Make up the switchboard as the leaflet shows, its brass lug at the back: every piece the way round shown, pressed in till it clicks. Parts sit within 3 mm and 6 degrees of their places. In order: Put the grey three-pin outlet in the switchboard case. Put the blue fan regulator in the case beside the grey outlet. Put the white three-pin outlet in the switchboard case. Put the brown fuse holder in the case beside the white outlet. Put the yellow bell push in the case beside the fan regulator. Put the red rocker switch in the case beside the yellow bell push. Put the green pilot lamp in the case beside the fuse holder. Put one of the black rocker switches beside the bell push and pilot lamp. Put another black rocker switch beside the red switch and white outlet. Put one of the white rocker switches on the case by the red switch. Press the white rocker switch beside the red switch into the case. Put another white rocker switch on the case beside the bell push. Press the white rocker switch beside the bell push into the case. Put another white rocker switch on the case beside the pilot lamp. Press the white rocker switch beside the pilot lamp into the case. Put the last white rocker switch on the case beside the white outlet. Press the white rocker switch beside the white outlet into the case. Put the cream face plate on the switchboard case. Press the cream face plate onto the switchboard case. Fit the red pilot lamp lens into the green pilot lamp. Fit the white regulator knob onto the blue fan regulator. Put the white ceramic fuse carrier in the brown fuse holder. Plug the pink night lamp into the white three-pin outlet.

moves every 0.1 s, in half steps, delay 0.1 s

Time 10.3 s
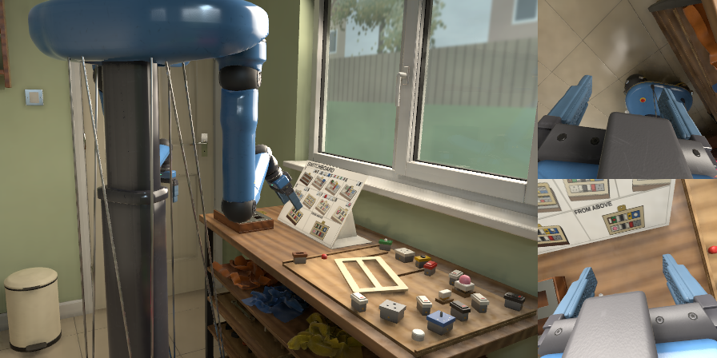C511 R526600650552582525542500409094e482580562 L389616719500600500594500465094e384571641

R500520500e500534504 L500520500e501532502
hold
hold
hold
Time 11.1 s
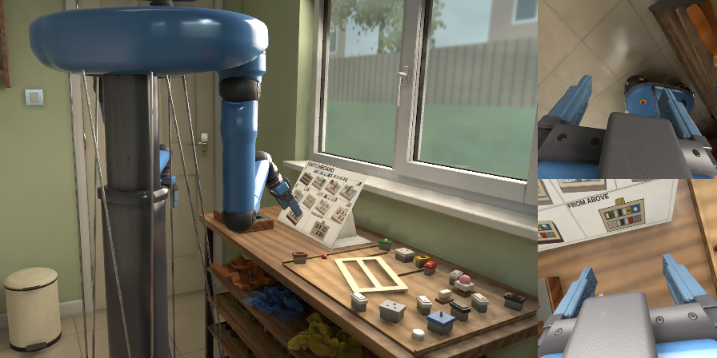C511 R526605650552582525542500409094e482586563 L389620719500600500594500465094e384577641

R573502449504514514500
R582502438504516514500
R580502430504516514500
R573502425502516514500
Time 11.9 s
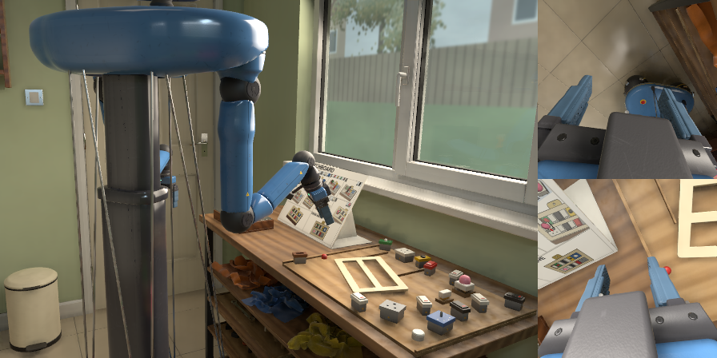C511 R557605622539590519520512403055e480586562 L389620719500600500594500465094e384577641

R544500403501518513500
R537500399501520511500
R532500397501520511500
R528500397500520509500
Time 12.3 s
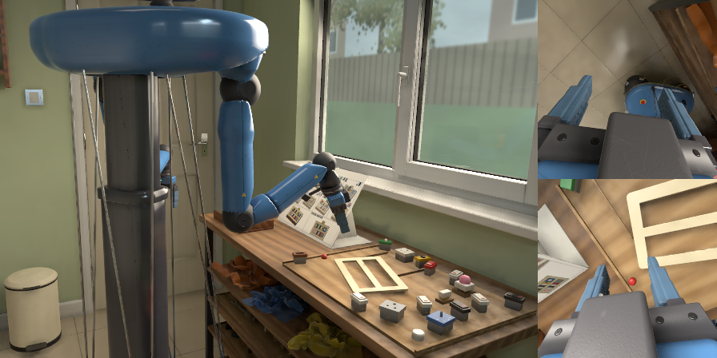C511 R567606600533593516505515401055e481586563 L389620719500600500594500465094e384577641

R524502394500520509500
R521502393498518510500
R519500392497518508500
R516500391496520506500
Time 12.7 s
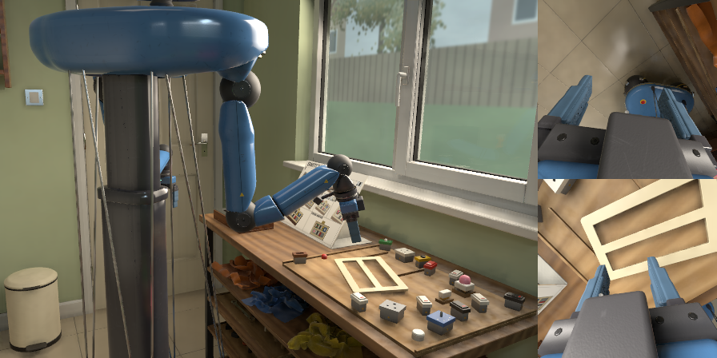C511 R572606577528595512490515402055e485586563 L389620719500600500594500465094e384577641

R514500390496522506500
R512500391496520506500
R512500391494520507500
R514500390494520505500
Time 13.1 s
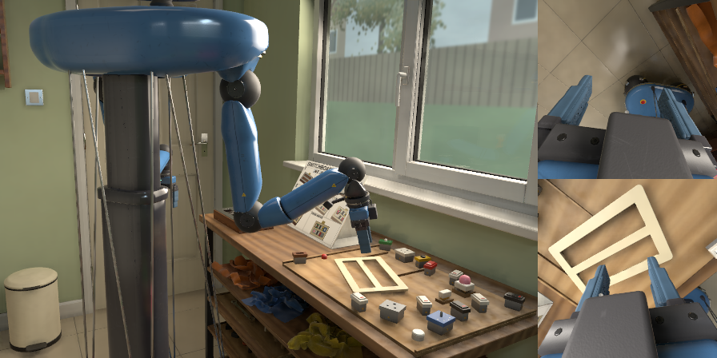C511 R575606553525597507474514404055e491586561 L389620719500600500594500465094e384577641

R514500390493520508500
R513502393493520510500
R514504397493520510500
R515506403494520511500
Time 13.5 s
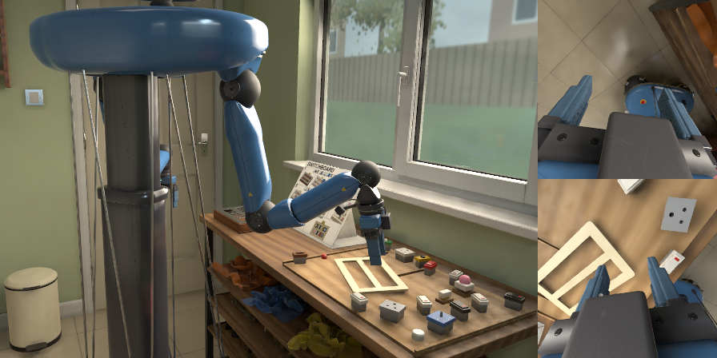C511 R578606529520598500460508409055e500584556 L389620719500600500594500465094e384577641

R514514415498516514500
R512522431499512518500
R507528453502510519500
R504530474505506515500
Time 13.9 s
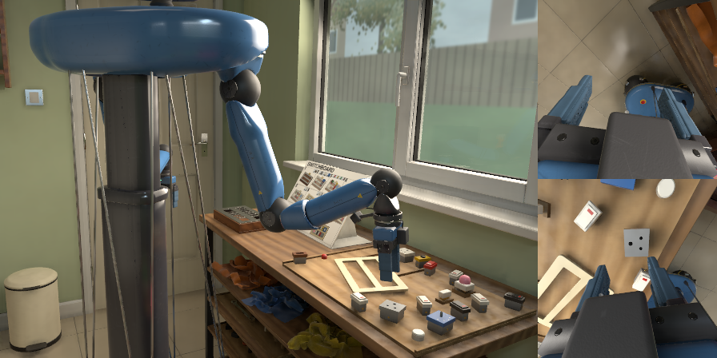C511 R581609510509600497448502414055e510580547 L389620719500600500594500465094e384577641

R502520490
hold
hold
hold
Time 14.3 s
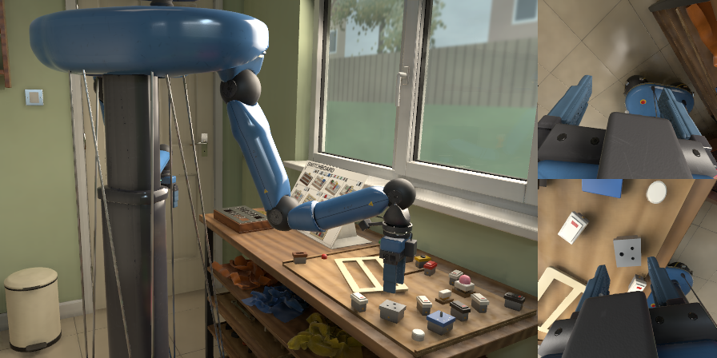C511 R581614506502600499446500416055e514579545 L389620719500600500594500465094e384577641

R500500500
hold
R500508500501504502500
R500524500502512504500
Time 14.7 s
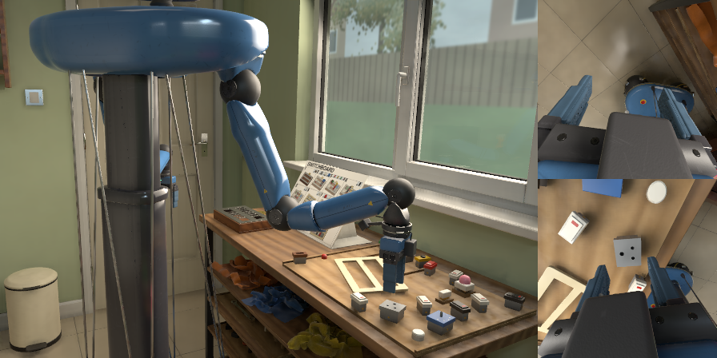C511 R581614506502600499446500416055e514579545 L389620719500600500594500465094e384577641

R502536499502512504500
R502542499501508502500
R500540500
R497536499
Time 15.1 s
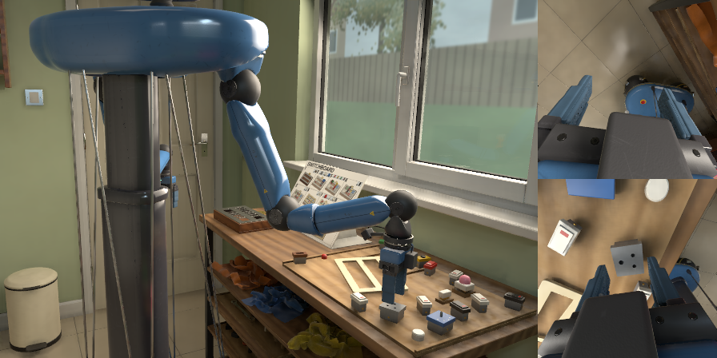C511 R582622506499600500439500420055e514579545 L389620719500600500594500465094e384577641

R499524498
R500510500
hold
hold
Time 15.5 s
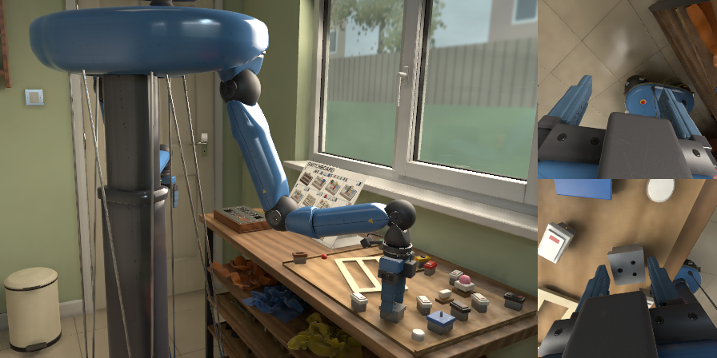C511 R581626506500600500440500420055e513579545 L389620719500600500594500465094e384577641

hold
R500498500500500500460
R500498500500500500460
R500500500500500500460
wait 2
R500500500500500500490
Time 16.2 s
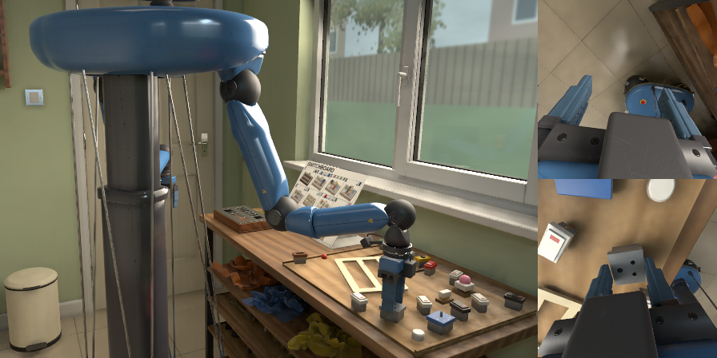C511 R581626506500600500440500420045e513579545 L389620719500600500594500465094e384577641

R502486499498500496490
R502462499496500491490
R502442508492500488500
R499430527491500484500
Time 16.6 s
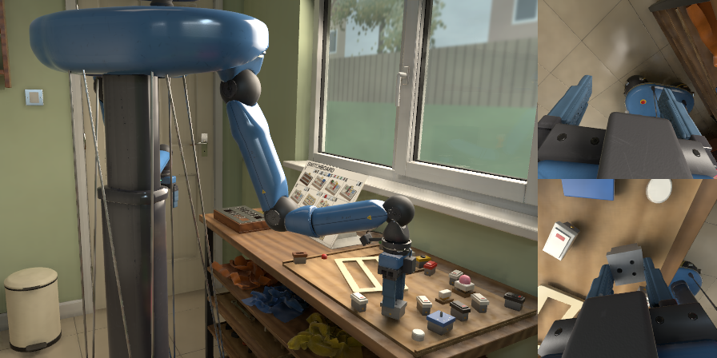C511 R582623506503600498440500420044e512580546 L389620719500600500594500465094e384577641

R497434550492502484500
R492448574499504487500
R489468591503504492500
R487486601504504494500
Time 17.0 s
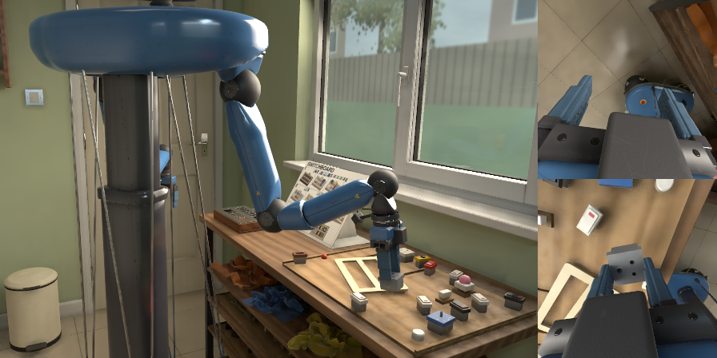C511 R581609517514599493439503421044e506582552 L389620719500600500594500465094e384577641

R482496605504506494500
R479500607506506495500
R475500608507504497500
R473500609508504498500
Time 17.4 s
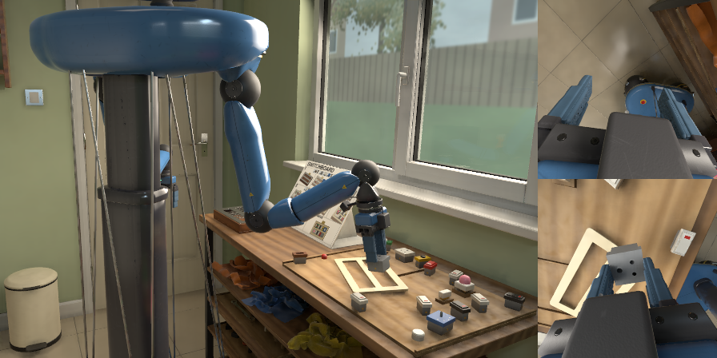C511 R577607540518598495436508424044e497585559 L389620719500600500594500465094e384577641

R470500608508506498500
R468502607508506498500
R467502605511504499500
R465500606511504499500
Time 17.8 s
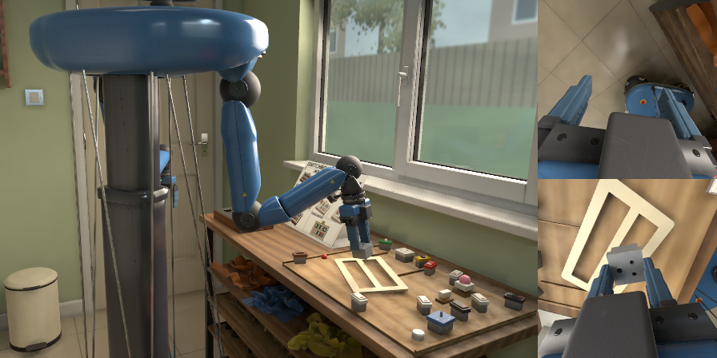C511 R571607564520598499433513427044e488586563 L389620719500600500594500465094e384577641

R462500605510504502500
R457502603510504502500
R455502602511504504500
R453502603511504504500
